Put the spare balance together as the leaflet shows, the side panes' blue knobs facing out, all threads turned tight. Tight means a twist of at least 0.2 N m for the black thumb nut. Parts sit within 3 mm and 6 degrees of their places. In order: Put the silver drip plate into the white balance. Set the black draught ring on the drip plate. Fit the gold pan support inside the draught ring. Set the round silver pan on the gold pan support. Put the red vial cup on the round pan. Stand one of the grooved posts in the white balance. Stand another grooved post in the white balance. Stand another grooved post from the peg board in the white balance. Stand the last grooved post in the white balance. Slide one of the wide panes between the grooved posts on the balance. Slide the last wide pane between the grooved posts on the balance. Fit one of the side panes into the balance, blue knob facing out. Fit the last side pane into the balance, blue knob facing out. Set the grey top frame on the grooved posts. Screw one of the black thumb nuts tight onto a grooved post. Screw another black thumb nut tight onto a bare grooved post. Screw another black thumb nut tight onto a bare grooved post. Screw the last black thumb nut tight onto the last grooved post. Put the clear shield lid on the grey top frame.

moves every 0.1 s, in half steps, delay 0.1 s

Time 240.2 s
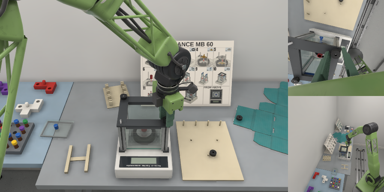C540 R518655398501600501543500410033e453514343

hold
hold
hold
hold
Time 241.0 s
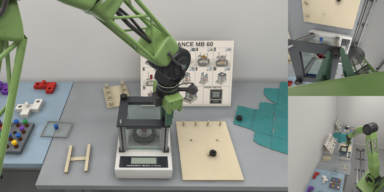C540 R518656398501600500533500406024e453514343

R500500500500582500500
R500500500500582500500
R500500498502582500500
R500500498502582500500
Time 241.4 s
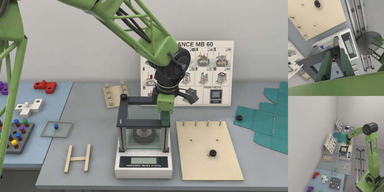C540 R518656398501600500474500403024e453514343

R500500500500582500500
R500500500500582500500
R500500500502582500500
R500500498502582500500
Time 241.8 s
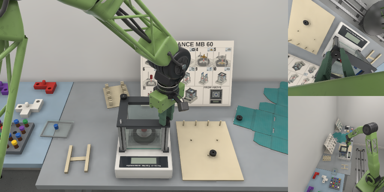C540 R518656398501600500424501435024e453514343

R500500498500582500500
R500500498500584500500
R500500500500584500500
R500500498500582500500
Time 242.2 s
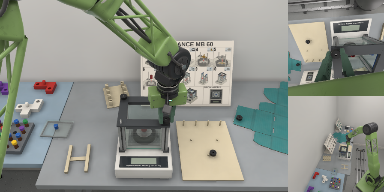C540 R518656398501600500400501491024e453514343

R500500498502582500500
R500500498502582500500
R500500498500582500500
R500500500500582500500
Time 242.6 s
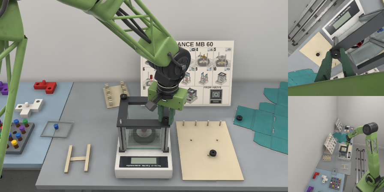C540 R518656398501600501413500550024e453514343

R500500500500582500500
R500500498500582502500
R500500498502582500500
R500500498500582500500
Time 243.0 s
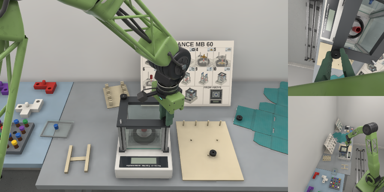C540 R518656398500600500457500590024e453514343

R500500500500582500500
R500500500502582500500
R500500500502584500500
R500500500502584500500
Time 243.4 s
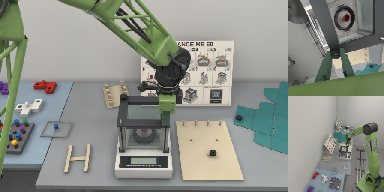C540 R518656398501600500516500599024e453514343

R500500500502582500500
R500500500502582500500
R500500500502582500500
R500500500502582500500
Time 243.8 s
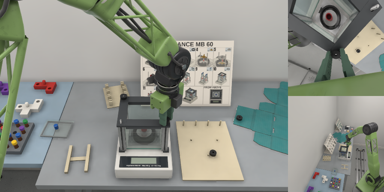C540 R518656398500600500575500566024e453514343

R500500500502582500500
R500500500500582500500
R500500500500582500500
R500500500500582500500
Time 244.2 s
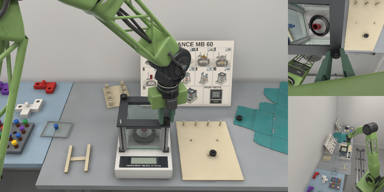C540 R518656398500600500598500519024e453514343

R500500500500582500500
R500500500500582500500
R500500500500580500500
R500500500500556500500
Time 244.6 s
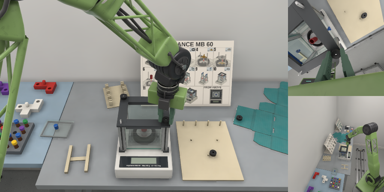C540 R518656398500600500588500453024e453514343

hold
hold
hold
R500500500500486500510
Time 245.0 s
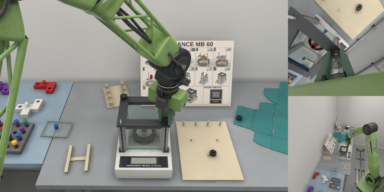C540 R518656398500600500583500444024e453514343

R500500500500466500509
R500500500500444500500
R500500500500426500500
R500500500500418500500
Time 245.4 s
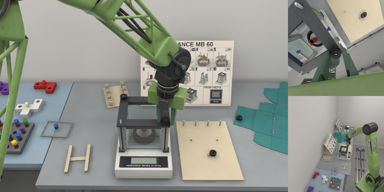C540 R518656398500600500598500479033e453514343

R500500500500416500500
R500500500500416500500
R500500500500418500500
R500500500500418500500
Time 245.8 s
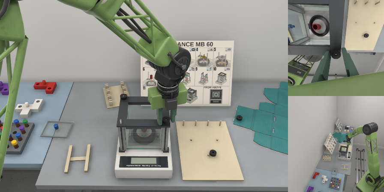C540 R518656398500600500592500540033e453514343

R500500500500416500500
R500500500500416500500
R500500500500416500500
R500500498500416500500
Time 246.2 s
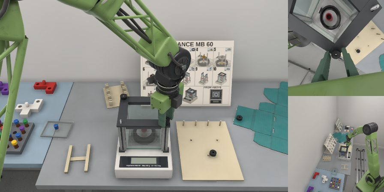C540 R518656398500600500552500586033e453514343

R500500498500418500500
R500500500500418500500
R500500502500416500500
R500500500500416500500
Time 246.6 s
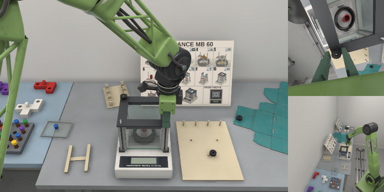C540 R518656398500600500493500600033e453514343

R500500500500416500500
R500500500500418498500
R500500500500418498500
R500500500498416500500
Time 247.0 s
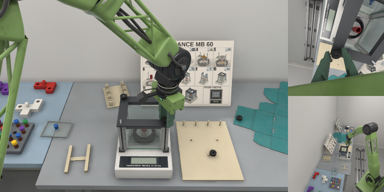C540 R518656398501600501443500582033e453514343

R500500500498416500500
R500500500500416500500
R500498498500416500500
R500500500500418500500
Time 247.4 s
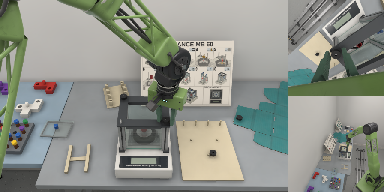C540 R518656398500600501406500533033e453514343

R500500502500418500500
R500500500500416500500
R500500500500416500500
R500500500500416500500
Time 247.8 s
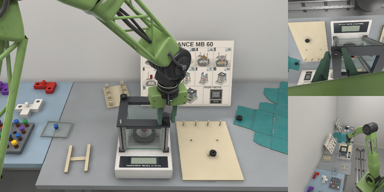C540 R518656398500600501406500465033e453514343

R500500500500418498500
R500502500500418498500
R500500500498416500500
R500500500498416500500
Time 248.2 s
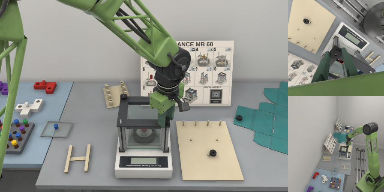C540 R518656398501600501437501422033e453514343

R500500500500416500500
R500500500500416500500
R502500500500418500500
R500500500500418500500
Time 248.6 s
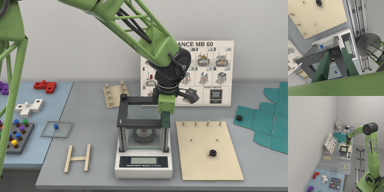C540 R518656398500600500494500400033e453514343

R500500498500416500500
R500500500500438500500
R500500500500472500500
hold
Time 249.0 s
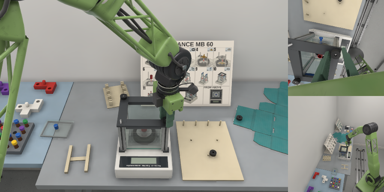C540 R518656398500600500543500410033e453514343

R500500500500500500483
hold
hold
hold
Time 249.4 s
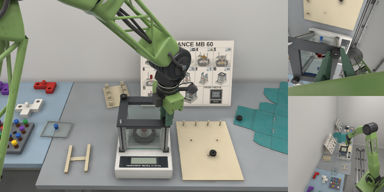C540 R518656398500600500544500410025e453514343

hold
R500500500500520500500
R500500500500554500500
R500500500500576500500
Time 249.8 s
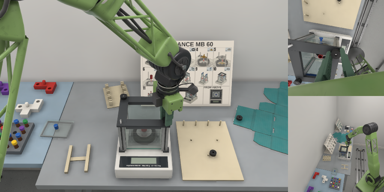C540 R518656398500600500527500404024e453514343

R500500498500582500500
R500500498500582500500
R500500500500582500500
R500500500500584500500
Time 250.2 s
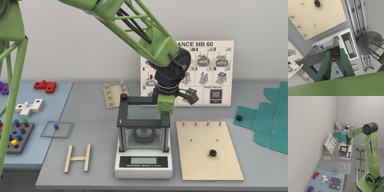C540 R518656398500600500475500403024e453514343

R500500500500584500500
R500500498500582500500
R500500500500582500500
R500500500502582500500
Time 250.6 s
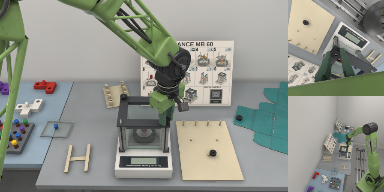C540 R518656398500600500424500435024e453514343

R500500500502582500500
R500500498500582500500
R500500498500582500500
R500500500500584500500
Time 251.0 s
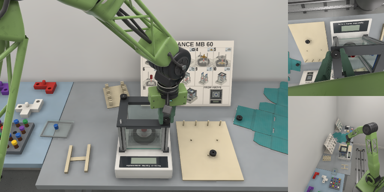C540 R518656398500600500400500491024e453514343

R500500500500584500500
R500500500500582500500
R500500500500582500500
R500500500502582500500
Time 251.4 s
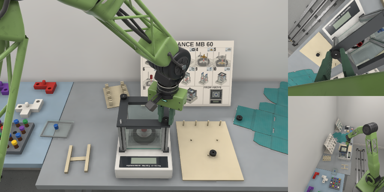C540 R518656398501600500417500556024e453514343

R500500500502582500500
R500500500502582500500
R500500500500582500500
R500500500502582500500
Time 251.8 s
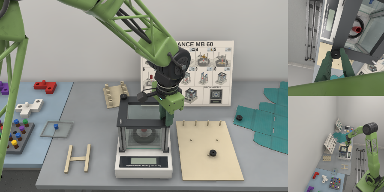C540 R518656398501600500464500593024e453514343

R500500500502584500500
R500500500502584500500
R500500500502582500500
R500500500502582500500
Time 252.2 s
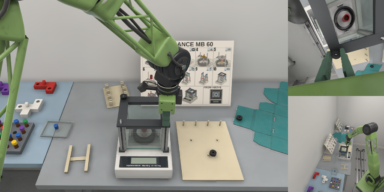C540 R518656398501600500524500597024e453514343

R500500500502582500500
R500500500502582500500
R500500500502582500500
R500500500502582500500
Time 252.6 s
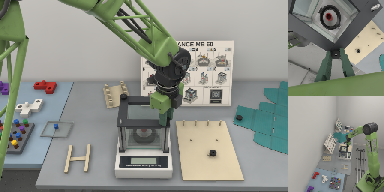C540 R518656398500600500570500571024e453514343

R500500500500582500500
R500500500500584500500
R500500500500584500500
R500500498500582500500
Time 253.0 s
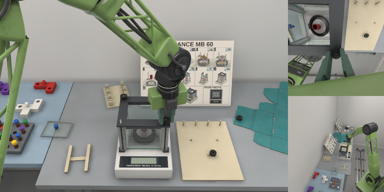C540 R518656398500600500599500510024e453514343

R500500500500582500500
R500500500500582500500
R500500500500580500500
R500500500500556500500
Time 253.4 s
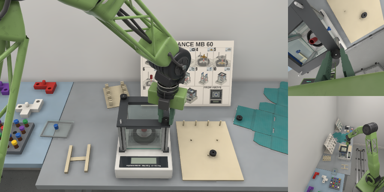C540 R518656398500600500588500452024e453514343

hold
hold
hold
R500500500500484500510
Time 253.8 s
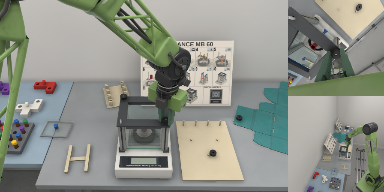C540 R518656398500600500583500444024e453514343

R500500500500466500509
R500500500500444500500
R500500500500426500500
R500500500500418500500
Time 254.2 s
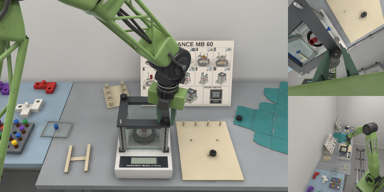C540 R518656398500600500596500471033e453514343

R500500500500418500500
R500500500500418500500
R500500498500416500500
R500500498500416500500
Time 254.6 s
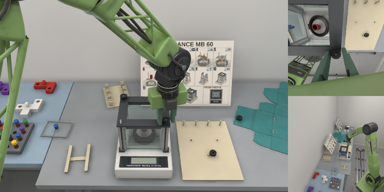C540 R518656398500600500595500531033e453514343

R500500500500416500500
R500500502500416500500
R500500500500416500500
R500500500500418500500
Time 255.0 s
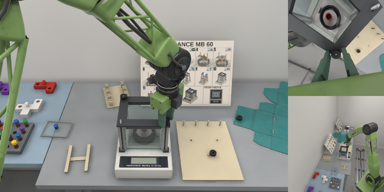C540 R518656398500600500552500585033e453514343

R500500500500418500500
R500500500500416500500
R500500500500416500500
R500500500500418500500
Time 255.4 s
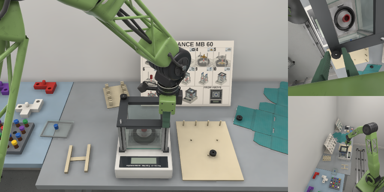C540 R518656398500600500501500600033e453514343

R500500500500418500500
R500500500500416500500
R500500500500416498500
R500500500500416498500
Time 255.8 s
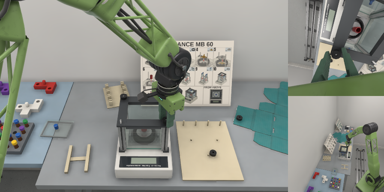C540 R518656398500600501437500578033e453514343

R500500500498416500500
R500500500498416500500
R500500500500418500500
R500500500500418500500
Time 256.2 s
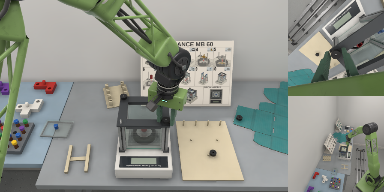C540 R518656398500600500404500527033e453514343

R502500500500416500500
R500500500500416500500
R500500498500418500500
R500500500500418500500
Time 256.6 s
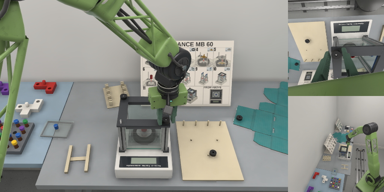C540 R518656398500600500406500466033e453514343

R500500500500416500500
R500500500500416498500
R500500500500416498500
R500500500498416500500
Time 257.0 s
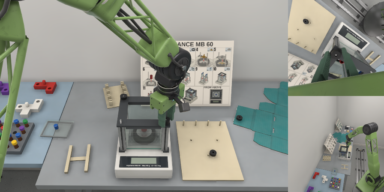C540 R518656398501600501437501422033e453514343

R500500500498416500500
R500500502500418500500
R500500500500418500500
R500500500500416500500
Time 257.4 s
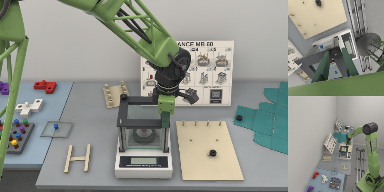C540 R518656398500600500493500400033e453514343

R500500500500416500500
R500500498500438500500
R500500500500472500500
hold
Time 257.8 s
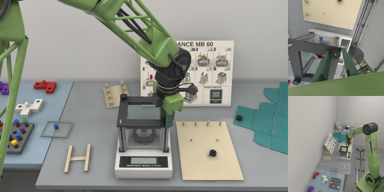C540 R518656398500600500543500410033e454514343

R500500500500500500483
hold
R500500500
hold
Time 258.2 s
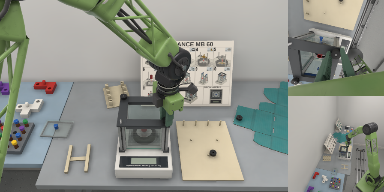C540 R518656398500600500543500410025e454514343

hold
R500500498500522500500
R500500498500554500500
R500500498500574500500
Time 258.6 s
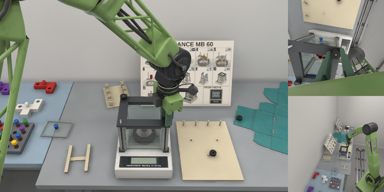C540 R518656398500600500533500406024e454514343

R500500500500562500490
R500500500500542500500
R500500500500532500500
R500500500500530500500
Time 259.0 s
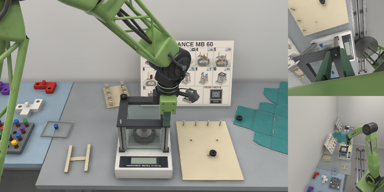C540 R518656398500600500494500400024e454514343

R500500500500528500500
R500500500500528500500
R500500500500528500500
R500500500500530500500
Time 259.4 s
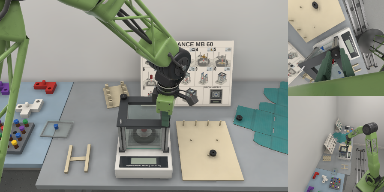C540 R518656398500600500473500404024e454514343

R500500500500548500500
R500500500500568500500
R500500500500578500500
R500500500502582500500
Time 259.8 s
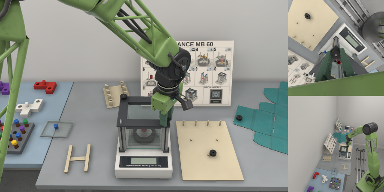C540 R518656398500600500432500427024e454514343

R500500500502582500500
R500500500500570500500
R500500500500550500500
R500500500500534500500
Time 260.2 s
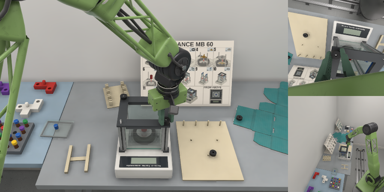C540 R518656398500600500405500469024e454514343

R500500500500528500500
R500500500500526500500
R500500500500528500500
R500500500500528500500
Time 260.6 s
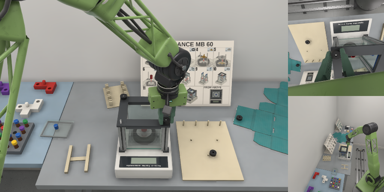C540 R518656398500600500401500489024e454514343

R500500500500528500500
R500500500500526500500
R500500500500526500500
R500500500500528500500
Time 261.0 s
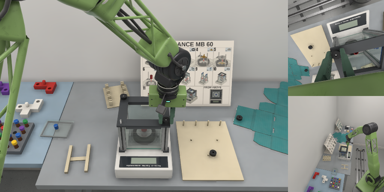C540 R518656398500600500400500507024e454514343

R500500500500528500500
R500500500500528500500
R500500500500528500500
R500500500500528500500
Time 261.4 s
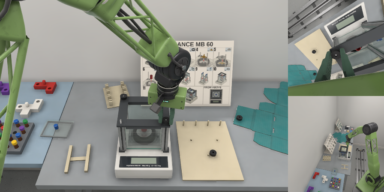C540 R518656398500600500405500530024e454514343

R500500500500528500500
R500500500502538500500
R500500500502560500500
R500500500500576500500
